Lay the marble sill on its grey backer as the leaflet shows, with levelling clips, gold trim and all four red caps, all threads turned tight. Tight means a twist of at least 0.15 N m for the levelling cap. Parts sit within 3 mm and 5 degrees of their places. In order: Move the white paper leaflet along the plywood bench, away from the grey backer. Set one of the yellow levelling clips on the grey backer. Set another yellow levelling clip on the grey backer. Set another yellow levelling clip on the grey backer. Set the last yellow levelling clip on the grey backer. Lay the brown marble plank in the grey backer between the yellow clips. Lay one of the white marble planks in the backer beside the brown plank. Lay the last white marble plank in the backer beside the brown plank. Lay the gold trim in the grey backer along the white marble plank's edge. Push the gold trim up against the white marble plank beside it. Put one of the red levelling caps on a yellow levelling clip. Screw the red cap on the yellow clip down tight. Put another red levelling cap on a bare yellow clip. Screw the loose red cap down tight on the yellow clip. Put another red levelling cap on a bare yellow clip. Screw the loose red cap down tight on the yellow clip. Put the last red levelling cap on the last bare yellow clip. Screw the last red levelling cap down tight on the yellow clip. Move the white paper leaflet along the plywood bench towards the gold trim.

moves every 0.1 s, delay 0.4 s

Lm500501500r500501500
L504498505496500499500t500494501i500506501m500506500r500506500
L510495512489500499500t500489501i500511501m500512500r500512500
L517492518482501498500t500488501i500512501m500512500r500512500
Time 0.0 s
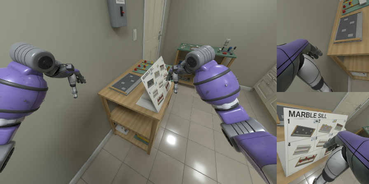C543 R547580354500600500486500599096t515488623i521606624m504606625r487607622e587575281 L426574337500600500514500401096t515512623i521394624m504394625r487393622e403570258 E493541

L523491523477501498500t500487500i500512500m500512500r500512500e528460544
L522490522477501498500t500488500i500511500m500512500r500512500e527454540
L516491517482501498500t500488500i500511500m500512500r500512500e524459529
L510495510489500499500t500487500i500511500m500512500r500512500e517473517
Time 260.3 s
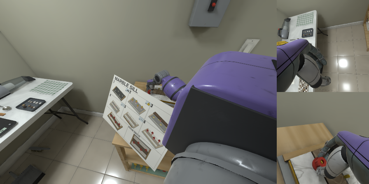C543 R523624391501600500459500591019t513529624i524565626m506562625r490540560e570583305 L362510247515591461532458415030t515476625i523431625m506431625r490460566e411495210 E451541

Rt501499500m500503500r500500504
Rt501499500m500499500r500500503
Rt501502500i499496499r500500502
Rt501504500i499493499m500496500
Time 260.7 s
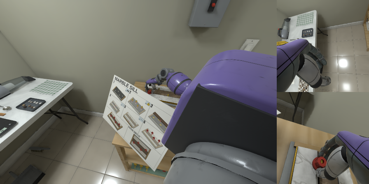C543 R523624391501600501420500560028t513525624i524569626m506568625r490540561e571577311 L361510247515591461532458415030t515476625i523431625m506431625r490460566e410495210 E451541

Ri499494500m500496500
Rt500503500i500496500m500496500
Rt500503500i500501500m500496500
Rt500503500m500496500
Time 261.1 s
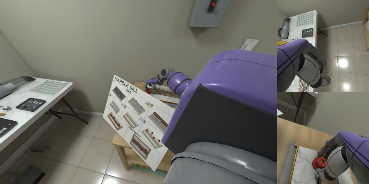C543 R523625391500600501419500559030t515524624i524569626m506570625r490540565e571577311 L362510247515591461532458415030t515476625i523431625m506431625r490460566e410495210 E451541

Rt500503500m500496500
Rt500499500m500496500
Rt500499500m501500500
Rt501509498i499496499m500496498r500500499
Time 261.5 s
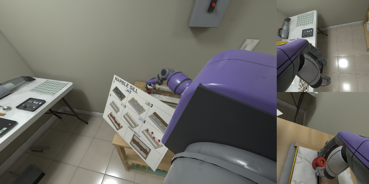C543 R523624391500600501419500559021t515529624i524565625m506566625r490540566e571577311 L362510247515591461532458415030t515476625i523431625m506431625r490460566e410495210 E451541

Rt501515496i499493498m500494497r500500497
hold
Rt501516495i499492498m499492497r500500497
R499500500500506500500t502518493i499491497m499491496r500500497
R499500499499513500500t502520493i499490497m499490496
R499500499500517500500t503522492i499490497r500500497
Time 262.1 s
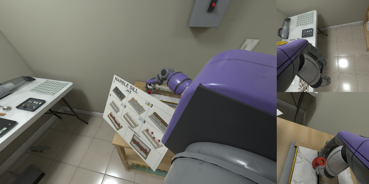C543 R523625391500600500419500559017t515531624i523565625m506562625r490540565e571577311 L362510247515591461532458415030t515476625i523431625m506431625r490460566e410495210 E451541

R499500500500518500500t505524491i498489497m500489495r500501497
R500500500500518500500t507527489i498489496m500487494
R500500500500518500500t508529488i498488496m500486493r500501498
R500500500500518500500t510529488r500501498
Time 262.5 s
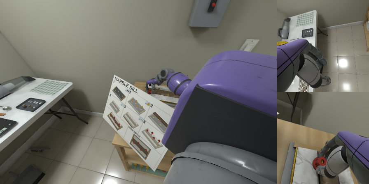C543 R523625391500600500425500566015t513532623i523564625m506562625r490540561e572578310 L362510247515591461532458415030t515476625i523431625m506431625r490460566e410495210 E451541

R500500500500517500500m499485493
R500500500500518499500t512528488r500501499
R501500501500518499500
R501500501500516500500t515528488r500501499
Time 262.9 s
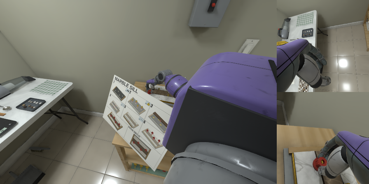C543 R522625391500600500445500584014t510533623i523562624m506562625r490541558e572580307 L362510247515591461532458415030t515476625i523431625m506431625r490460566e410495210 E451541

R500500500500512500500
R500500500500507500500
Rt517528488i497488496
hold
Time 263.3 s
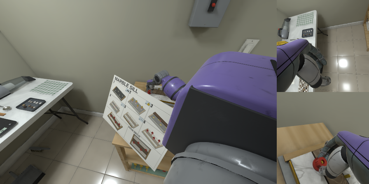C543 R523625391500600500468500595013t508533623i524562624m506562625r490543556e570584305 L362510247515591461532458415030t515476625i523431625m506431625r490460566e410495210 E451541

hold
Rt518528487i496487495
hold
Rt519528487
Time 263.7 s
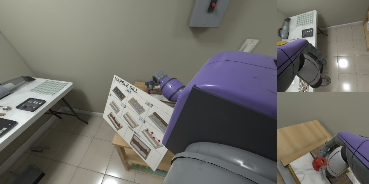C543 R523625391500600500478500598012t508534623i525562625m506561624r490543555e568585304 L362510247515591461532458415030t515476625i523431625m506431625r490460566e410495210 E451541

hold
Rt515524491i497489496m500489495
R499499500500498500500t507509498i499496499m500496499
R499499500500494500500t500499500i500501500m500501500
R499500500499480499500t500499500i500501500m500501500
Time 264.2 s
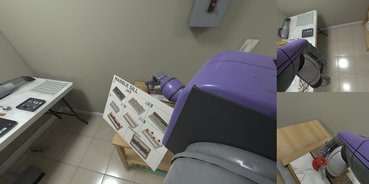C543 R523625391500600500478500598013t508534623i525562625m506561624r490543555e568585304 L362510247515591461532458415030t515476625i523431625m506431625r490460566e410495210 E451541

R499500500499464499500t500499500i500502500m500502500e513483509
R499500500500455500500t500498500i500502500m500503500
R500500500500455501500t501494500i500505500m500505500r500499501
R500499500499454501500t504492500i499505500m500507500r500498505
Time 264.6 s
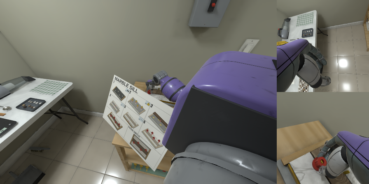C543 R523625391500600500474500597015t508533623i525563625m506562625r490543555e569585304 L362510247515591461532458415030t515476625i523431625m506431625r490460566e410495210 E451541

R500500500499455500500t505494501r500497506
R500500500500456500500t505497501r500498507
R500500501500459501500m501500501r500499506
R500499500500469501500
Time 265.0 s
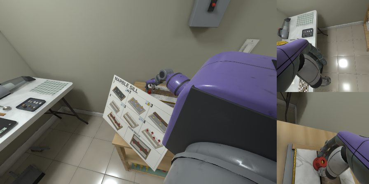C543 R523625391501600500424501565021t508529623i525566625m506565625r490543556e573576310 L362510247515591461532458415030t515476625i523431625m506431625r490460566e410495210 E451541

R500499499500485500500
Ri500500501
Rt501500500
hold
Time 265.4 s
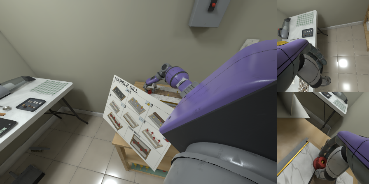C543 R523625391501600500401501513032t513523624i524570625m506571625r490540563e560568322 L362510247515591461532458415030t515476625i523431625m506431625r490460566e410495210 E451541

Rt501505500i500495500m500494500
Ri500494499
Rt500504500i500493499m500494499
R500500500t500504500i500494500m499499499
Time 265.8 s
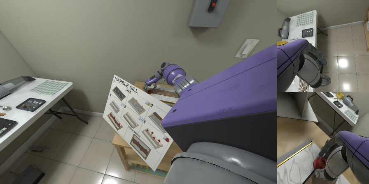C543 R523624391500600500400500493031t515523624i524570626m507570626r490540566e555565325 L362510247515591461532458415030t515476625i523431625m506431625r490460566e410495210 E451541

hold
Rt500499500i499500500m500497499
Rt501510497i499496498m500492497r500500499
Rt502520493i498490496m500488496r500500497
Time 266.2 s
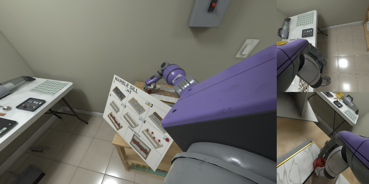C543 R523624391500600500400500493023t515528624i524564625m507567626r490540566e555565325 L362510247515591461532458415030t515476625i523431625m506431625r490460566e411495210 E451541

R500500501500503500500t501518494i498491497m499491496
R501500501501510500500t502519493i498490496m499490496r500500497
R501500502501516500500t503522492i498489496m499489495r500500497
R500500502501518500500t504525490i498487495m500488495
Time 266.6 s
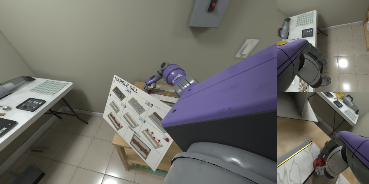C543 R523624391500600500400500493019t515529624i524563625m506565625r490540565e555565325 L362510247515591461532458415030t515476625i523431625m506431625r490460566e410495210 E451541

R500500502501518500500t505527489i497486495m500486494r500500497
R500500502501518501500t506527489r500501497
R500500502500518501500t508527489
R500500502500519500500r500501498
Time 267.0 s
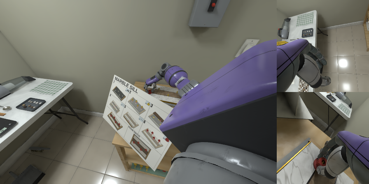C543 R523625391501600500400501509016t513532623i524562625m506563624r490540561e560568322 L362510247515591461532458415030t515476625i523431625m506431625r490460566e410495211 E451541

R500500502501519500500
R501500503501519500500t511528488r500501499
R501500503501518500500
R502500504501518500500
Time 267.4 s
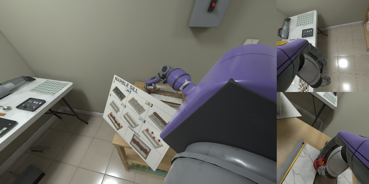C543 R523625391500600500406500534015t511532623i524561624m507564625r490541558e568572317 L362510247515591461532458415030t515476625i523431625m506431625r490460566e411495211 E451541

R502499504500516501500i498490496m498484493r500501499
hold
R503500504501504500500t512528488m498483492
hold
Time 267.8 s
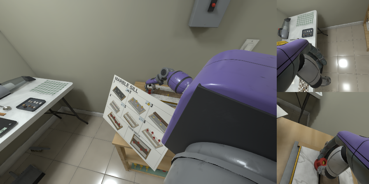C543 R522625391500600500416500554014t511532623i523559624m507564625r490542557e573574313 L362510247515591461532458415030t515476625i523431625m506431625r490460566e411495211 E451541

R502499504
Rt512527488
hold
hold
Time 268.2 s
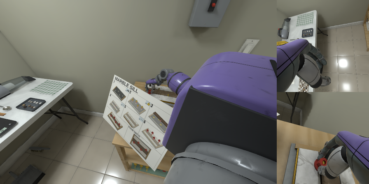C543 R522625390500600500424499565014t511533623i524558624m505564625r490543556e575575311 L362510247515591461532458415030t515476625i523431625m506431625r490460566e411495211 E451541

Rt507516495i498494498m500491497
Rt501501500i500499500m500499500
Rt500499500i500501500m500501500
Rt500499500i500501500m500502500
Rt500499500i499501500m500503500
Rt500498500i499502500m500503500
Rt501491500i500509500m500508500r500499503
Rt502488500i500514500m501509500r500499505
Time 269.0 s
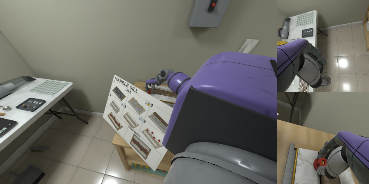C543 R522624391500600500424500565017t512531623i525560625m505565625r490543556e574575311 L362510247515591461532458415030t515476625i523431625m506431625r490460566e411495211 E451541

Rt503491501i499513500m501506501r500499506
Ri499506500m501502500r500499506
R500500500r500499505
Ri500499500
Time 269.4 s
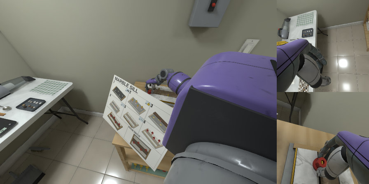C543 R523624391500600501424499566025t512527623i524565625m505569625r490543556e574575311 L362510247515591461532458415030t515476625i523431625m506431625r490460566e411495210 E451541

R500499501500498500500r500499502
R501496502500495499500m500501500
R502488503500494499500
R501477501499495500500
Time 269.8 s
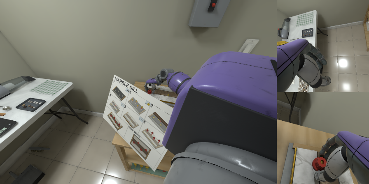C543 R523624391500600501425499566042t515518624i524576625m506575625r490541564e574575311 L362510247515591461532458415030t515476625i523431625m506431625r490460566e410495210 E451541

R508472502500496500500
R524476506500496500500
R540485510499496500500
R549492512499496500500
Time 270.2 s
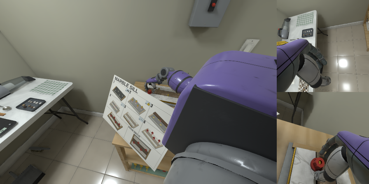C543 R523622392501600501421500561042t515518624i524576625m506575625r490540566e574573312 L362510247515591461532458415030t515476625i523431625m506431625r490460566e411495210 E451541

R550497513500496500500
R541499510500497500500
R528498507
R514499503500499499500
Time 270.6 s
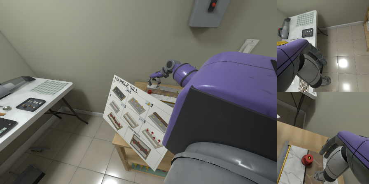C543 R532612395500600500417500556043t515518624i524576625m506576625r490540566e577567314 L362510247515591461532458415030t515476625i523431625m506431625r490460566e411495210 E451541

hold
hold
hold
B498499498
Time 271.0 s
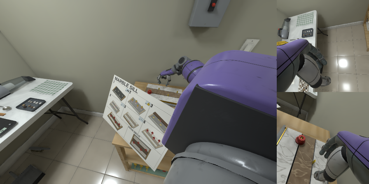C543 R550611399500600500415500553043t515518624i524576625m506576625r490540566e578562316 L362510247515591461532458415030t515476625i523431625m506431625r490460566e410495210 E451541

B493494491
B485487481
B476480471
B469474463
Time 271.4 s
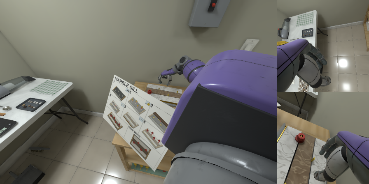C543 R551611399501600500415500552043t515518624i524576625m506576625r490540566e577562317 L362510247515591461532458415030t515476625i523431625m506431625r490460566e410495210 E451541

R503501500 B464471458
B461469454
B460468452
B461469454
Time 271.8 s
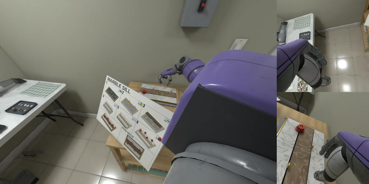C543 R551611399501600500415501552043t515518624i524576625m506576625r490540566e579562317 L362511247515591461532458415030t515476625i523431625m506431625r490460566e412495210 E452541

B465472459
B471477465
B480483474
B488489484
